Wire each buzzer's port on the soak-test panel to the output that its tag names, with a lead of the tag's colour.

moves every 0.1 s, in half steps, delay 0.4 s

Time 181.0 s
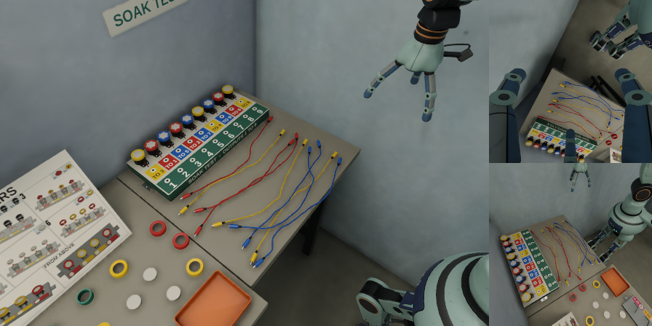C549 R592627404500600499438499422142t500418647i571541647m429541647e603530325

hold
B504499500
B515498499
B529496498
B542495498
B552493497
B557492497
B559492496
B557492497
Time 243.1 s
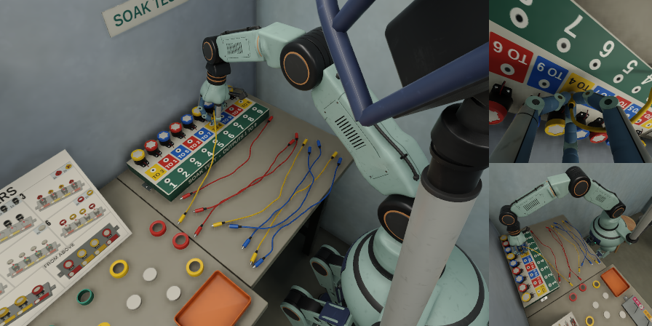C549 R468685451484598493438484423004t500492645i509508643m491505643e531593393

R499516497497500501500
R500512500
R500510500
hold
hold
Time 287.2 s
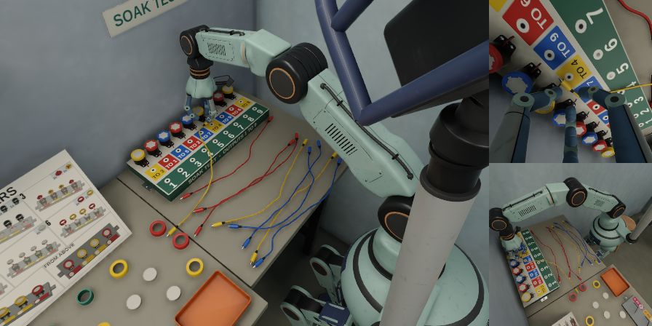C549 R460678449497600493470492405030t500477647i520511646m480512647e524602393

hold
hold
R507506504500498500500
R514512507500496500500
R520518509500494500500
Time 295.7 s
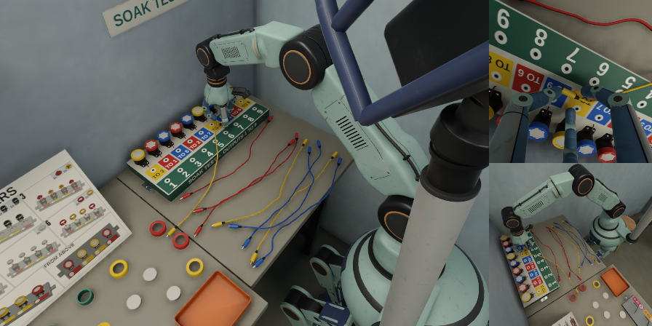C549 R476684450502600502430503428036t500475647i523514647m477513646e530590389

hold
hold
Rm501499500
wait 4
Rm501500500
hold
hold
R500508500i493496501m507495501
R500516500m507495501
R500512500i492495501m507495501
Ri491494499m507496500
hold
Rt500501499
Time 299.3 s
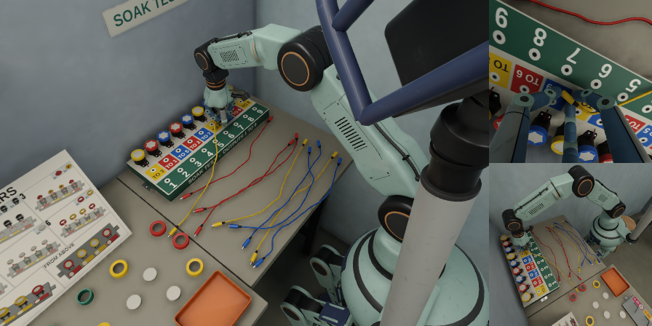C549 R476686450506600506431508428017t500476647i510506647m489506647e529591388

R495498496529500472500
R496498494528500474500
R496500494528500474500
R495500496526500473500
R497502497527502471500
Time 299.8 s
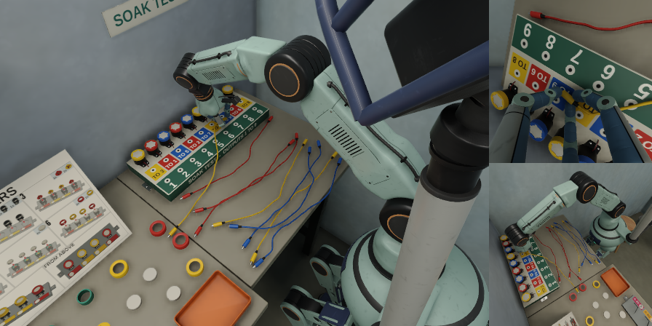C549 R475685450528592529436540435016t500476648i510506647m489506647e522593383

R498504495528502474500
R496502494526500475500
R497502497519500481500
R498502499513500487500
R500500500
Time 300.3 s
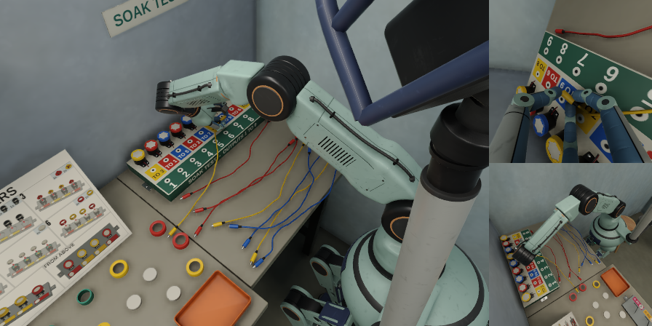C549 R475684450549571550450570449016t500476648i510506647m489506647e512602379

R500500500503500499500
hold
hold
hold
hold
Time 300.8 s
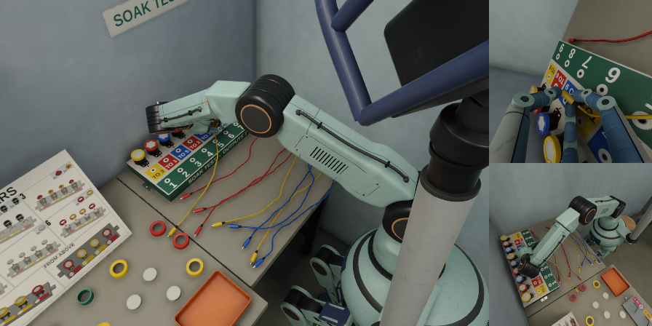C549 R475684449559555560462584461016t500476648i510506647m489506647e507610377

hold
hold
Rt500515498i500499500m502499499
Rm503499499
Rt500514498i499499499m504499498
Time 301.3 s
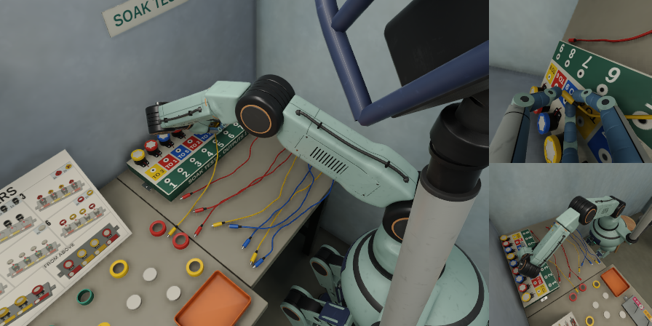C549 R475684449559554560462584461016t500476648i510506647m489506647e507610377

Ri497498498m505498497
Rt500504499i495497496m506497496
Ri493496496m507496496
hold
hold
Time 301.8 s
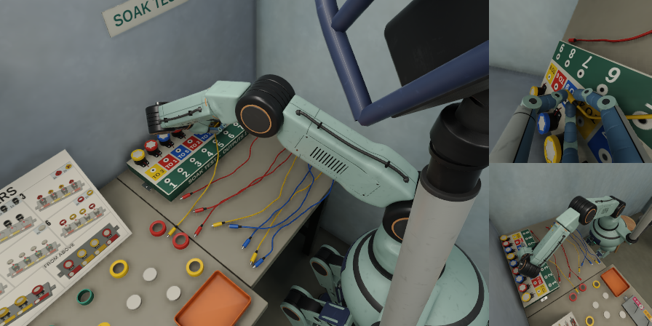C549 R475684449559554560462584461010t500488647i512507648m489507647e507610377

hold
hold
hold
hold
Rt500506497m505497497
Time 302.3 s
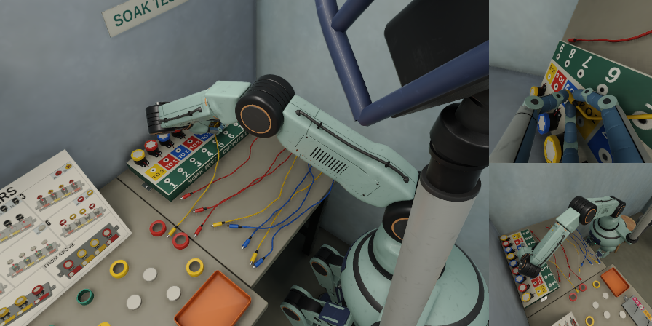C549 R475684449559554560462584461009t500488647i512506647m490506646e507610377

Rt500515492i482491489m516490490
Rt500523486i473485480m526485480
Rt500525483i469483475m530483475
R500498500t500524484
R500494500i469483474m530484474
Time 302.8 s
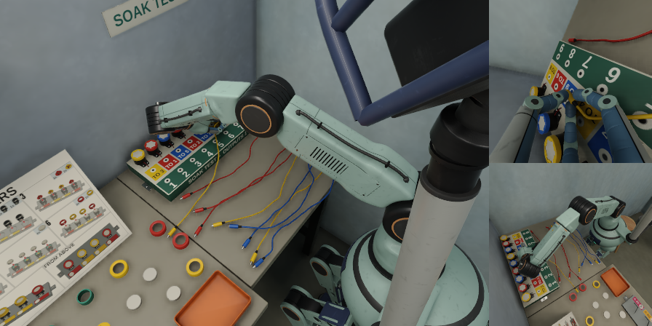C549 R475684449559554560462584461009t500488647i512506647m490506646e507610377

R501488498i468483473m531484474
R501482498t500523484
R500478500t500524484i467483472m532483473
R500472500
R500470500m532484473
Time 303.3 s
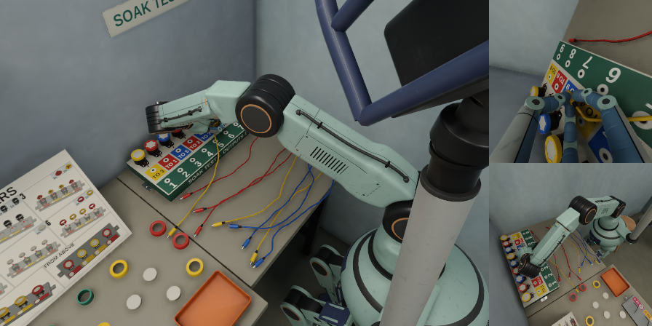C549 R475683449559554560462584461004t500492645i511505646m491505645e507610376

R500476500
R500482500
R500488500
R500494500
hold
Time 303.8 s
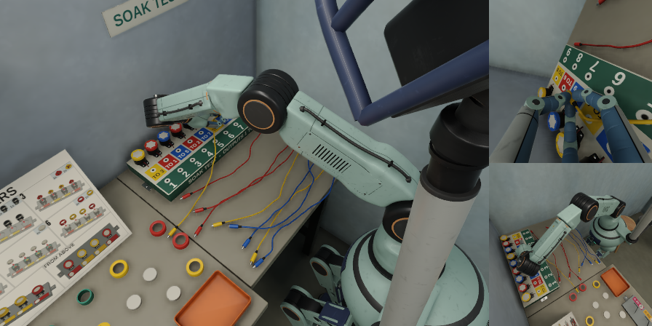C549 R475677449559554560462584461004t500492645i511505646m491505645e509606376

hold
hold
R499498502492500506500
R499496504483498511500t500523485i466483471m532485473
R500494506477498517500
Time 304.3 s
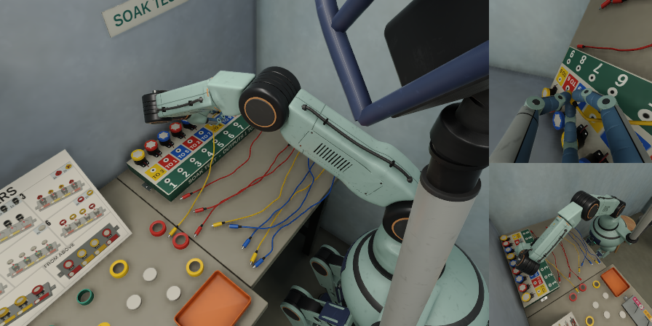C549 R475674449559554560462584461004t500492645i511505646m491505645e509605375

R501494509471498522500
R499492510468498525500
R498492512471500524500
R497492514471500524500
R497490516469498523500
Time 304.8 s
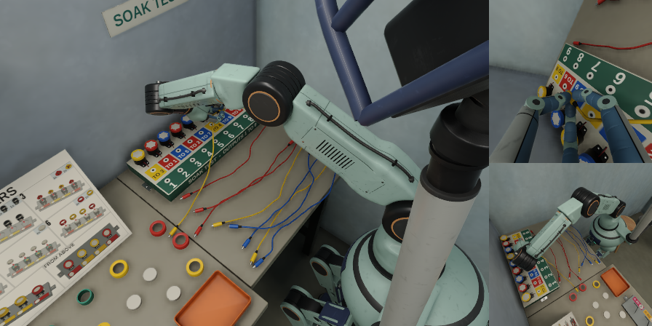C549 R474674450554565554456576453004t500492645i511505646m491505645e512601377

R497490516469498523500
R495494515469498523500t500522485i465484470m533485472
R492496512471498524500
R489498509471498524500
R489500502471498524500
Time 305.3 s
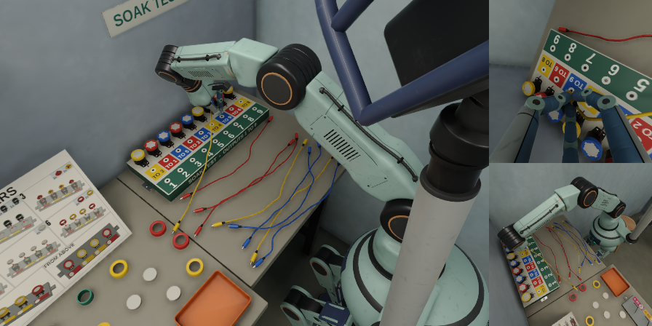C549 R473672452536587533442548434004t500492645i511505646m491505645e519596382

R491504497469500523500
R494508494469500523500
R494508494471498524500
R494508494468498525500
R494506494469498523500
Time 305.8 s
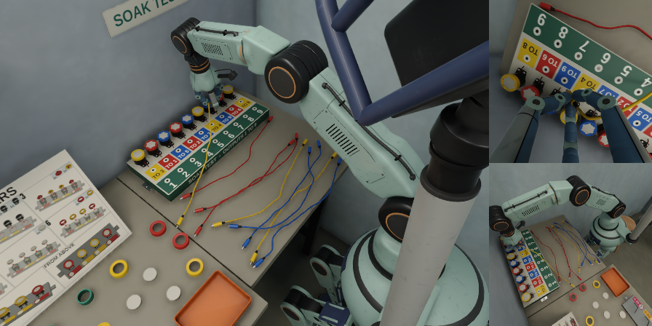C549 R470672454515599506437514424004t500492645i511506646m491506645e523599390

R497506497474498521500
R497506497480500516500
R497504497489500509500t500521486m534486472
R499502497
hold
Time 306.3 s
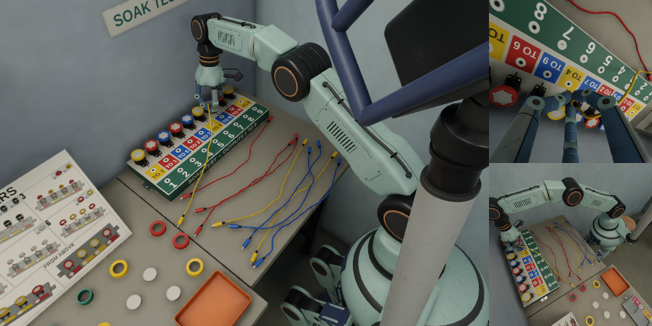C549 R467673451493597478438478425004t500492645i511506646m491506645e528605399

hold
hold
hold
hold
hold
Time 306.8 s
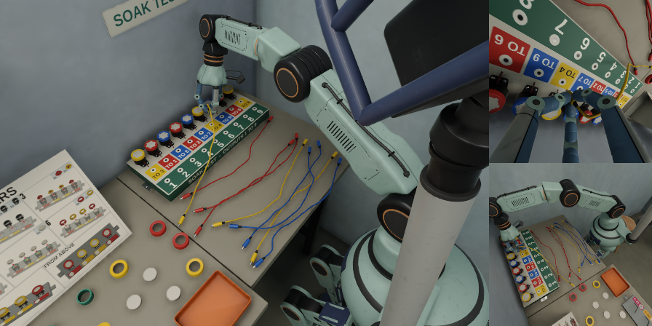C549 R467674450486594469440467427004t500492645i511506646m491506645e529608402

hold
Rt500520487i465485470m534485471
hold
hold
hold
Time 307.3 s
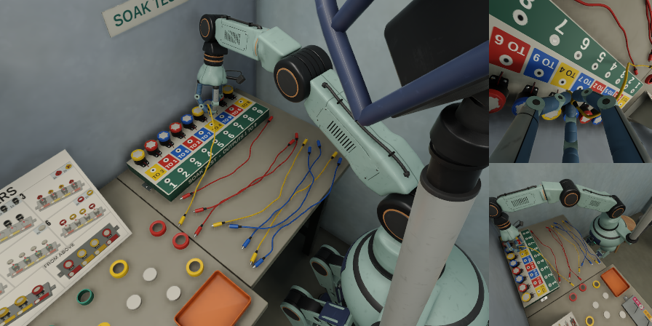C549 R467674450486594469440467427004t500492645i511506646m491506645e529608402

hold
hold
hold
hold
hold
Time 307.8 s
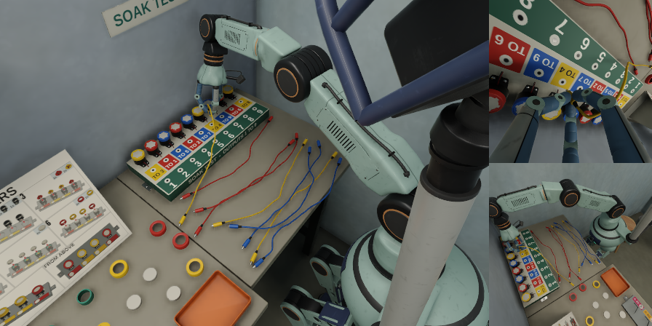C549 R467674451486594469440467427004t500492645i511506646m491506645e529608402

hold
Rt500519488i464485469m534486471
hold
hold
hold
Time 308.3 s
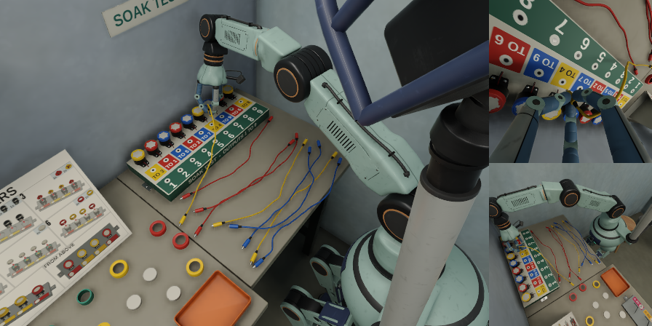C549 R467674451486594469440467427004t500492645i511506646m491506645e529608402

hold
hold
hold
R500506500497500501500
R499514502495500502500
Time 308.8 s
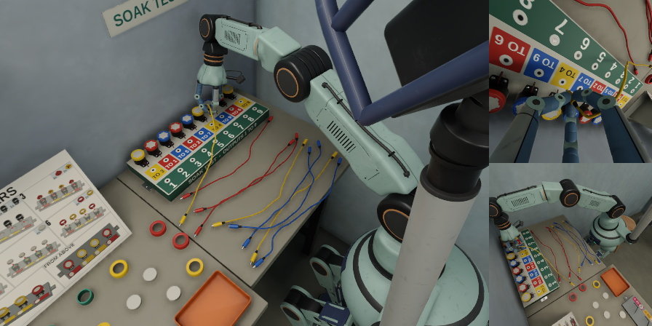C549 R467674451486594469440467427004t500492645i511506646m491506645e529608402

R499522504490500503500
R499530502489500502500t500518489
R499528502492500504500
R500524500495500502500
R500518500
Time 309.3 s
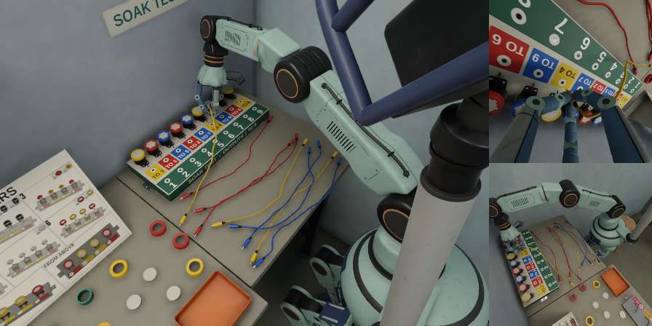C549 R466675451485593467441465428004t500492645i511506646m491506645e529609402

R500516500
R500514500
R500514500
R500516500
R500516500
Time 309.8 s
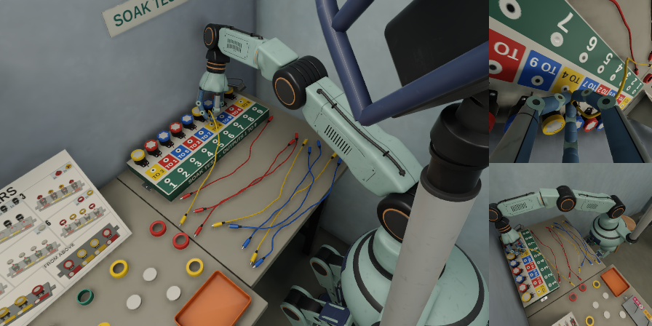C549 R466682451483591461441459430004t500492645i511506646m491506645e529617406

hold
hold
Rt500517490i464485468m534486471
hold
hold
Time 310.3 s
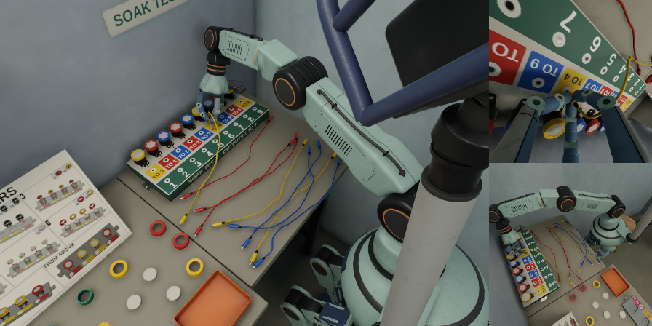C549 R466684451483591461442459430004t500493645i511506646m491506645e529617406

R499512497513500494500
R498510495527500488500
R498508493533500484500
R498508495533500484500t500515491
R499508497532500486500
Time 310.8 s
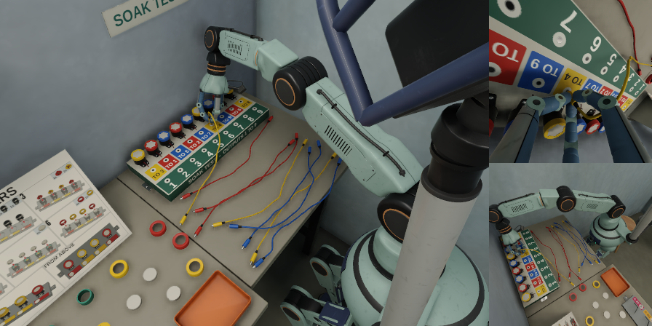C549 R466684451482591461442459430004t500493645i511507645m491507645e529617406

R499508497530500485500
R500508500524500487500t500523483i469481474m530481474
R501508503515500493500
R501508503510500497500
hold
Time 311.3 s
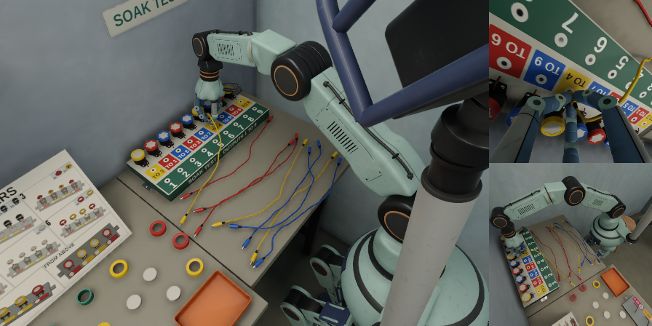C549 R466684450494599487438486423004t500493645i510506645m491507645e527601395

R502508505
R502508505501500498500
hold
hold
Rt500518488i474486481m525485481
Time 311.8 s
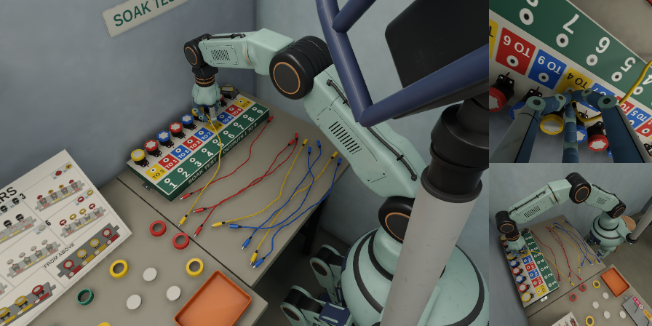C549 R466684450499600500438499422003t500493645i511505645m491505645e526597391

R502506505t500514491i479488486m520488486
Rt500511494i482490490m517490490
Rt500509495i485492492m514492492
Rt500508495i487493493m512493493
Rt500507496i488494494m511494494
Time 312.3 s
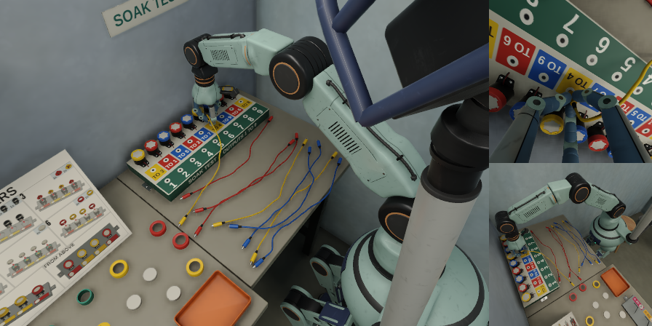C549 R466684450500600499438499422003t500493645i511505645m491505645e525597391

Rt500506497i489494495m510494495
Rt500505497i490495495m509494495
Rt500504498i491495497m508495496
R502508505t500503498i493496497m507496497
R504508508m506497497
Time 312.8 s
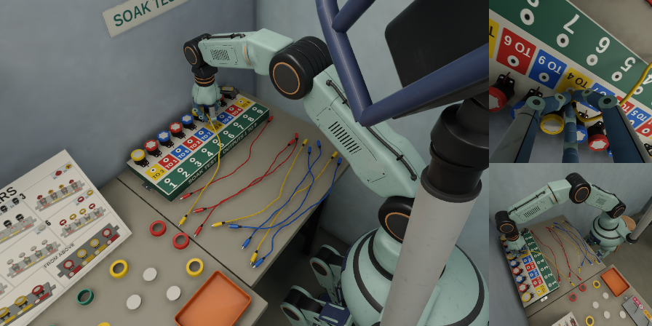C549 R466684450500600500438499422005t500492645i511506645m490506646e525597391

R504508508t500502499i494497498m505497498
R504508508
Ri495498499m505498498
Rt500502499
R500506500
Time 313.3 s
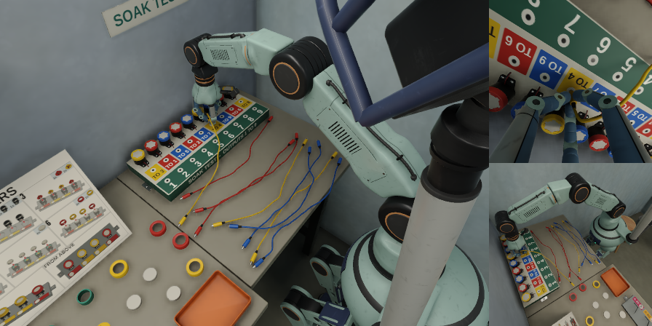C549 R466684450500600500438500422006t500492646i511506645m490506646e525597391

R499506497i496498498m505498498
hold
Rt500501499
Ri496498499
Rm504499498
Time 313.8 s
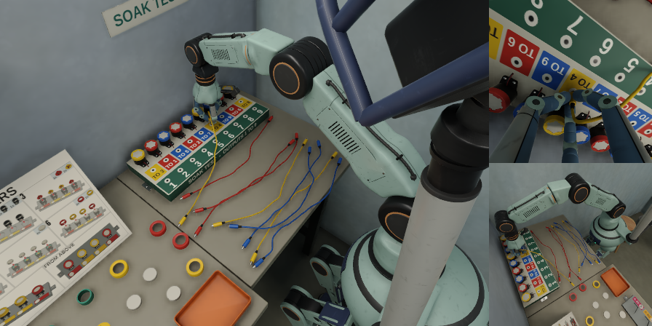C549 R466684451500600500438500422006t500492646i511506646m489505646e526597391

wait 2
Rt500508496i488494494m512495494
Rt500517490i477488485m523488485
Rt500525483i468483474m532483473
R500506500
R500508500i468483474
R500512500
R500516500
R500520500
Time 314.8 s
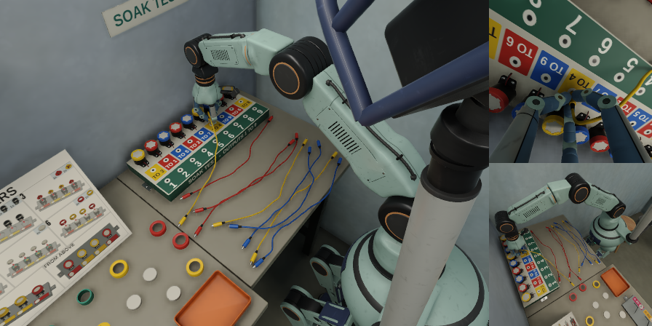C549 R466684450500600500438500422003t500493645i511505645m490504645e525597391

hold
R499520502
hold
hold
R500512500t500519487i471484478m529487478
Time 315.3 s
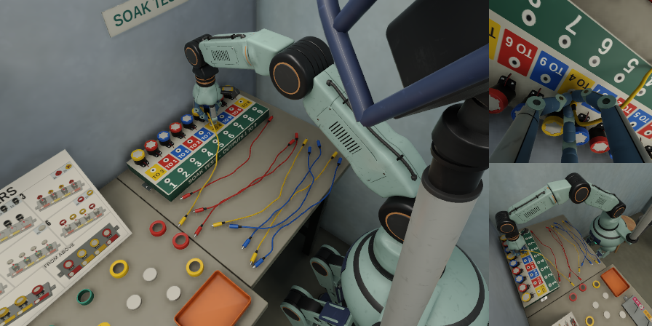C549 R466684450500600500438500422002t500495644i510505645m490503644e525597391

R500506500t500515491i476487484m524490484
R499504502t500512493i480489487m520492487
R499500502t500510495i482491490m518493490
Rt500508495i484492491m516495491
Rt500508496i486493492m515495492
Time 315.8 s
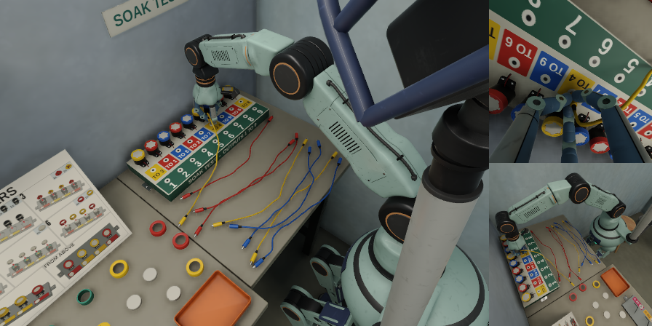C549 R466684450500600500438500422002t500495644i510505645m490502644e525597391

Rt500507496i487493493m514496493
Rt500506496i487494493m513496493
Rt500506497i488494494m512497494
hold
R500500500t500506497i489495494
Rm511497494
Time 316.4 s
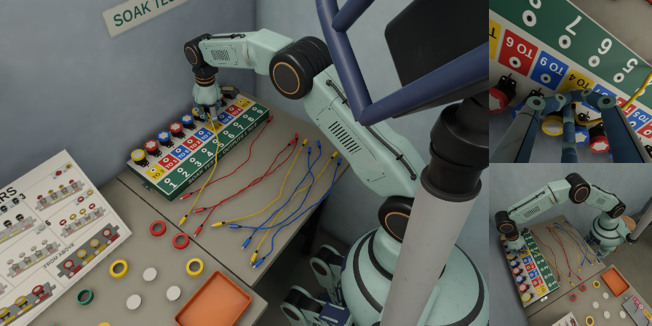C549 R466684450500600500438500422004t500494645i511505646m489502645e525597391

hold
hold
R499500502t500505497
R499498502i489495495m511497495
hold
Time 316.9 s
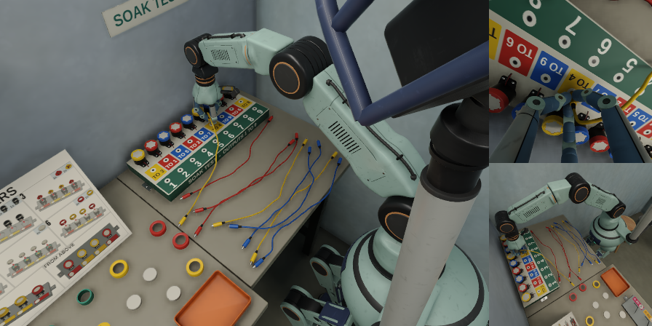C549 R466684450500600500438500422004t500493645i511505646m489503645e526597391

hold
R499500497t500504498i490495495m510498495
Rt500499500i495498498m505501498
R499500497t500493501i501501500m499504500
Rt500492502i503503501m497505501
Rt500492501m497506500
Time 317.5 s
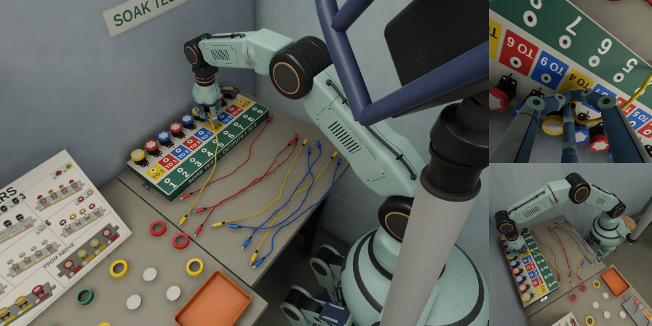C549 R466684450500600500438500422005t500493645i511505646m489503646e525597391

Rt500496501m498505501
R500502500i501501500m499501500
hold
hold
hold
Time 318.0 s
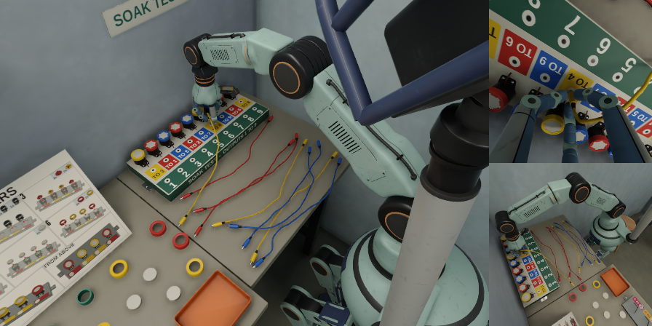C549 R466684450500600500438500422014t500485647i513507647m487507646e525597391

R500492500
R501484498
R501480498
R500482500
R500488500
hold
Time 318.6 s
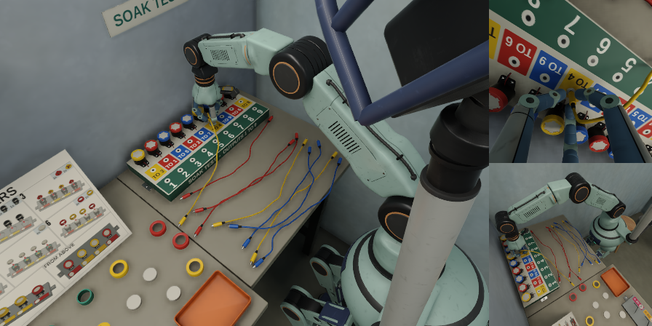C549 R466683450500600500438500422017t500483647i514508647m485508646e526597391

hold
hold
Rt500506500i495497500m504498500
hold
Rt500506500m504498500
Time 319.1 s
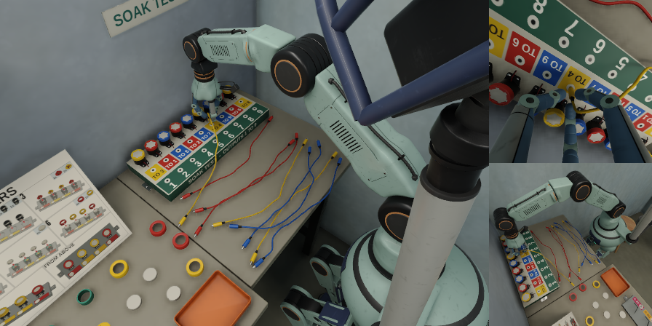C549 R466680450500600500438500422017t500483647i514508647m485508646e526595390

Rt500506500i495497500m504498500
Rt500506500i495497500m504497500
Rt500506500i495497500m502499500
Rt500506499i499500499m500500499
Rt500506497i491496495m508496496
Rt500516490i478488485m522488486
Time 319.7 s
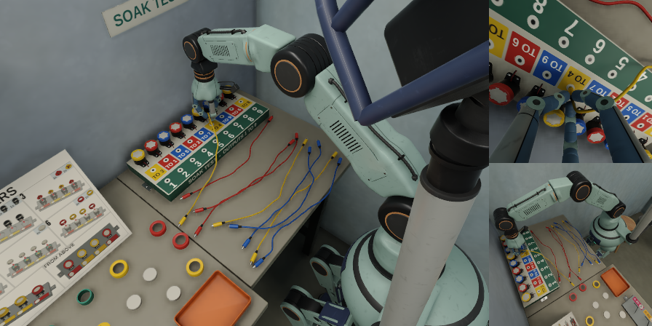C549 R466680450500600500438500422005t500491647i509505647m489506647e526595390

Rt500521486i472484479m528484480
hold
Ri473485479
R499502502t500519487
R501508503
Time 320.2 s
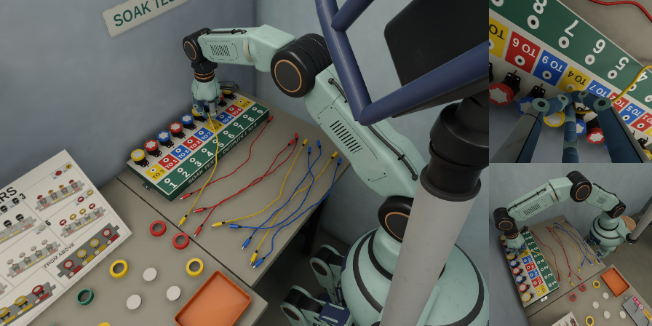C549 R466680450500600500438500422000t500496646i507504647m491504646e526595390

R501514503t500520486i471484476m527486479
R501518503t500522484i469482473m530485476
R501520503t500524482i466481469m533483472
R503520503t500525481i465480467m534483471
hold
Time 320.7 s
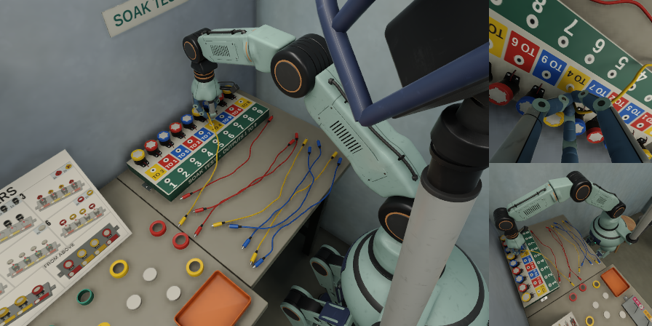C549 R466680449500600500438500422000t500497646i507504647m491503646e526595390

R505518504t500520485i468481471m531484475
Rt500517488i472483477m527487480
R505516504t500513492i476486482m523489485
R509514505t500509494i480488486m518492489
R508512507t500505497i485491491m513494493
R510510508t500502499i491494494m508497496
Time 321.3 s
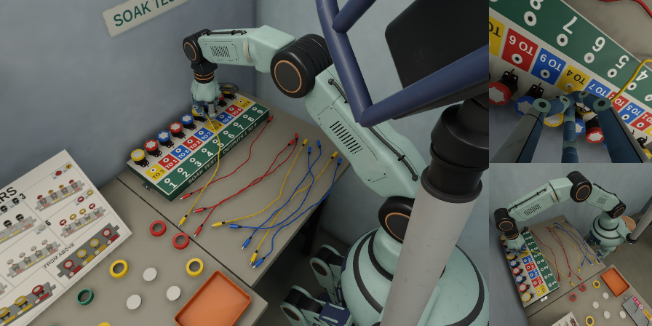C549 R465680449499600500438499422000t500500644i507505648m491503646e526595390

R509508505t500502499
hold
hold
Ri490493494m510498496
Rt500504498i488493494m511497496
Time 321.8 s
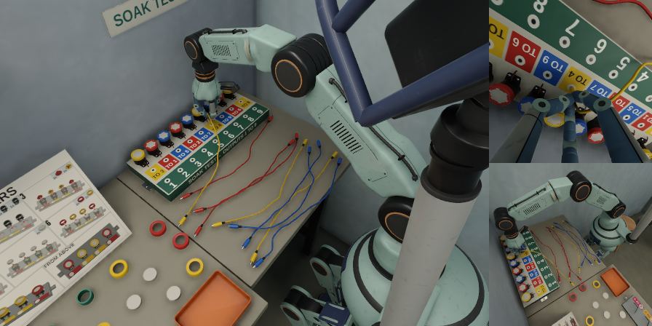C549 R466680450499600500438499422000t500499645i508505648m491503646e526595390

Rt500505497i488492493m512497495
Ri488493493
R500508500m511497495
R498500499
R499498497i489493493
Rt500504498
Rt500502499i492495495m508500497
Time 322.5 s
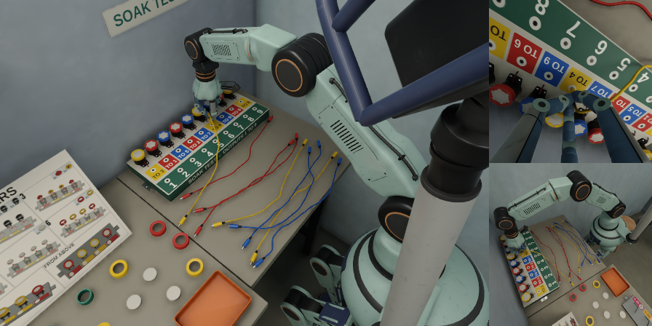C549 R467680450499600500438500422000t500498645i507505648m490502646e527595390

R500498500
hold
hold
hold
Rt500499499i494496496m506500497
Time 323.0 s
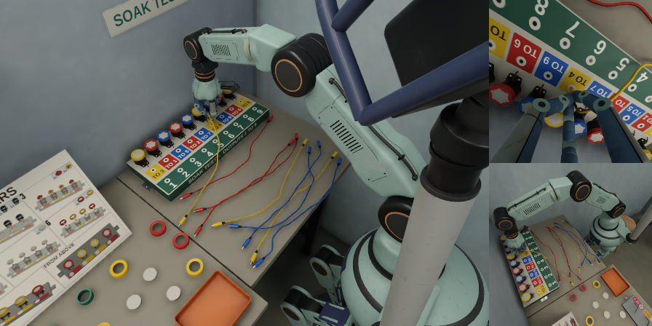C549 R467679450500600500438500422000t500498645i508505648m491501646e526595390

Rt500492501i501500498m501503499
Rt500487501i505503499m497506500
Ri505503499
hold
Rm498501500
Rt500499500
Rm499500500
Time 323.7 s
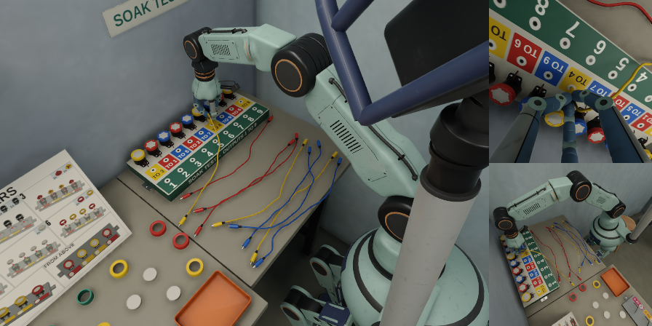C549 R466679450500600500438500422004t500491646i509505647m490504646e526595390

hold
hold
R498500499
hold
R499500497
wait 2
